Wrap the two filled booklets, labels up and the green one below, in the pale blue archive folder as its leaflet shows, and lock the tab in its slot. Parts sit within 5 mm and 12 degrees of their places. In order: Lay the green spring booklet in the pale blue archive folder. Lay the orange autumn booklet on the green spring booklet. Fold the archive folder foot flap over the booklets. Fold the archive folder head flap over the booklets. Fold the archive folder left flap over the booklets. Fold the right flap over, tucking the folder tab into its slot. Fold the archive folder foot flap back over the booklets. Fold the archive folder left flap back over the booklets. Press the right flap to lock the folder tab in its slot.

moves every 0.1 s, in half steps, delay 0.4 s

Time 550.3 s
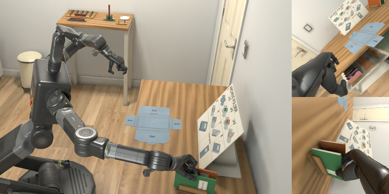C531 R563748502574564479526502597004t515537625i524557625m506556626r490540567l479539560e450714511 L468732692513599497405514527035t515488611i515419612m506456574r490460566l479461560e396711763

R495420503r500500497l501500498
R487400508498498499500r500500497l500500498
R473392516494496500500t502520492r500500497l500500498
R461400535489494501500
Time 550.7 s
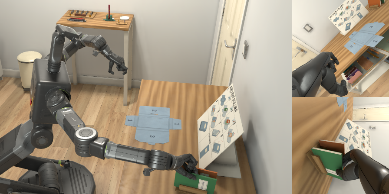C531 R563745502574564479526502597002t515540624i523556625m506556625r490540563l479539557e450713511 L468732692513599497405514527035t515488611i515419612m506456574r490460566l479461560e396711763

R453414554487492502500r500501497l500501498
R451436578487492502500
R453460596489492503500
R458482608489492503500r500501499l500501498
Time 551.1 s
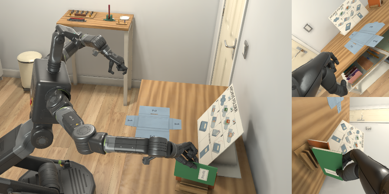C531 R561729503574564479524503597001t515540624i523556625m506556625r490540560l479540554e450710511 L468732692513599497405514527035t515488611i515419612m506456574r490460566l479461560e395711763

R462496609489492503500
R463508610491494501500
R463514610493494502500r499501499
R465520611493494502500
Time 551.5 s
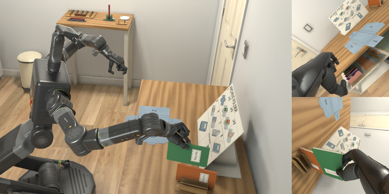C531 R551716519574563477519513597002t515540624i523556625m506556625r490541557l479541552e443711507 L468732692513599497405514527035t515488611i515419612m506456574r490460566l479461560e396711763

R467522611491494501500
R468524609494494500500
R466526609494494500500e513486511
R467528607494496500500e518478515
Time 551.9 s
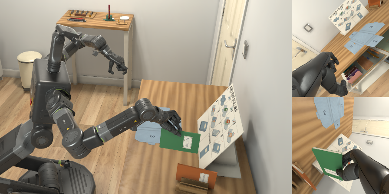C531 R546717538574562476515519597002t515540624i523556625m506556625r490542557l478542551e442713507 L468732692513599497405514527035t515488611i515419612m506456574r490460566l479461560e396711763

R466528609493496502500
R466530609495496503500
R466530609496494501500
R465528606494496500500
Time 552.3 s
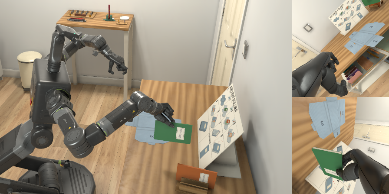C531 R540723559575562475512524596002t515540624i523556625m506556625r490542556l478542551e444712508 L468732692513599497405514527035t515488611i515419612m506456574r490460566l479461560e396711763

R465528606494496500500e547460543
R465528606496496501500e549454550
R463528606496496501500
R460528607496496501500
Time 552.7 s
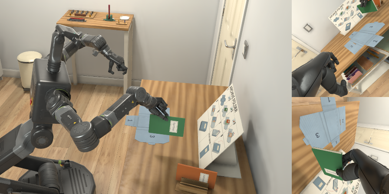C531 R534729580575561475509528596002t515540624i523556625m506556625r490542556l478542551e450707512 L468732692513599497405514527035t515488611i515419612m506456574r490460566l479461560e396711763

R462528603496496501500
R467530592496496501500
R474534573496496501500
R481534544
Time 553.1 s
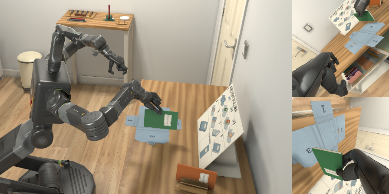C531 R528735601575560474507532595002t515540624i523556625m506556625r490542556l478542551e460699521 L468732692513599497405514527035t515488611i515419612m506456574r490460566l479461560e396711763

R491528516e511500516
hold
R499504497
hold
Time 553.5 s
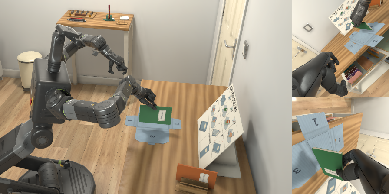C531 R522742621576560474504536593002t515540624i523556625m506556625r490542556l478542551e471694537 L468732692513599497405514527035t515488611i515419612m506456574r490460566l479461560e396711763

hold
hold
hold
hold
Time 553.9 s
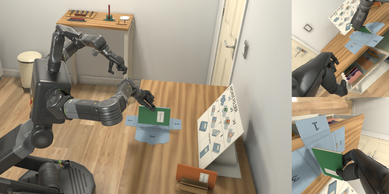C531 R521745621576560474504536593002t515540624i523556625m506556625r490542556l478542551e472694537 L468732692513599497405514527035t515488611i515419612m506456574r490460566l479461560e396711763

R499498497
R499498496
hold
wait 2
R497506501500496500500
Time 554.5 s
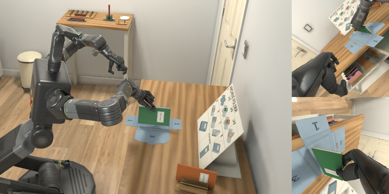C531 R521746621576560474504536593002t515540624i523556625m506556625r490542556l478542551e472694537 L468732692513599497405514527035t515488611i515419612m506456574r490460566l479461560e396711763

R496514501501494503500
R496520499
R496516499t502519493r500501500
R498510499
hold
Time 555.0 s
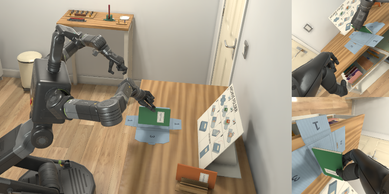C531 R521746621576560474503536593002t515540624i523556625m506556625r490542556l478542551e471694536 L468732692513599497405514527035t515488611i515419612m506456574r490460566l479461560e396711763

R498500499
hold
hold
R499500502496500501500t501510496i499495498m500495497
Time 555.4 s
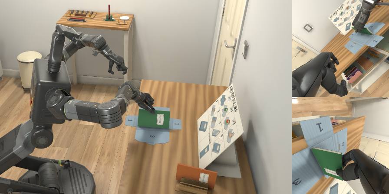C531 R521750621576561476501535594002t515539624i523556625m506556625r490543556l478542551e472696536 L468732692513599497405514527035t515488611i515419612m506456574r490460566l479461560e396711763

R498500506492500499500t501500500i500500501m500499500
R499502508489500501500t500499500i500501500m500501500
R499502508487500500500t500499500i500502500m500502500
R499502510485500499500t500499500i500502500m500502500
R498502512485500499500t500498500i500503500m500503500
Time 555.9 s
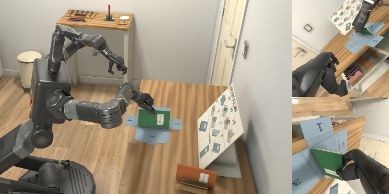C531 R521750622576561475501537593002t515539624i523557625m506556625r490543556l478542551e473696537 L468732692513599497405514527035t515488611i515419612m506456574r490460566l479461560e396711763

R497500514489500501500t500490500i500508500m500508500r500498503l500499503
R499502515t500486500i500513500m500513500r500497504
R500510525i500510500r500498506l501498506
R499522534i500505500r500500504l500499504
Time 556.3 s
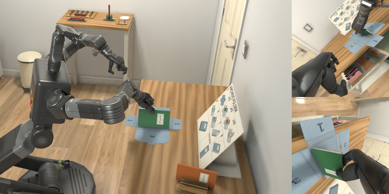C531 R521751623576558470501545589007t515537625i524559625m506559625r490543556l478542551e475693543 L468732692513599497405514527035t515488611i515419612m506456574r490460566l479461560e396711763

R499532535r500500503l500500503
R499536527r500500502l500500502e518510533
R500534519r500500502e513510525
R501530511r500500502
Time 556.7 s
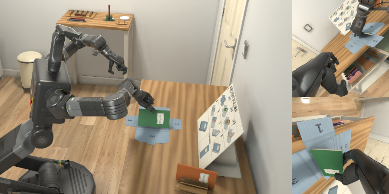C531 R521752626575558468501548588030t514525625i524570625m506571625r490540560l478540554e477693547 L468732692513599497405514527035t515488611i515419612m506456574r490460566l479461560e396711763

R499524508r500500502l501500501
R499518510m500499500
R497510514
R499502516l500499501
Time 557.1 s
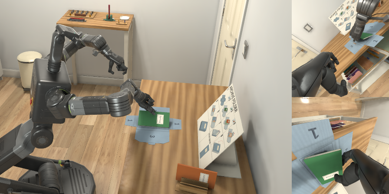C531 R521759632575558468501548588034t514523624i524571625m506573626r490540564l478540558e480695554 L468732692513599497405514527035t515488611i515419612m506456574r490460566l479461560e396711763

R497500520
R499498523
R499498516
Ri501502500
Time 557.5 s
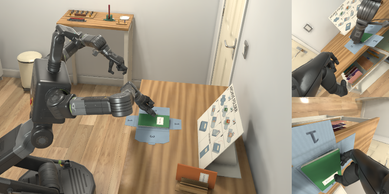C531 R522763635575558468501548588033t514523625i523570625m506572625r490540566l479540559e482697556 L468732692513599497405514527035t515488611i515419612m506456574r490460566l479461560e396711763

hold
Ri501503501
hold
R503500492
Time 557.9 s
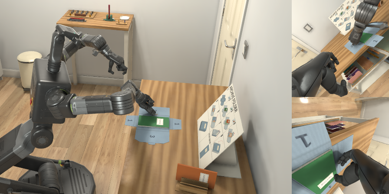C531 R522763639575558468501548588033t514523625i523570625m506571625r490540566l478539560e483697560 L468732692513599497405514527035t515488611i515419612m506456574r490460566l479461560e396711763

R512500483
R515500475i500503500
R509500478
R504500482
R500500487
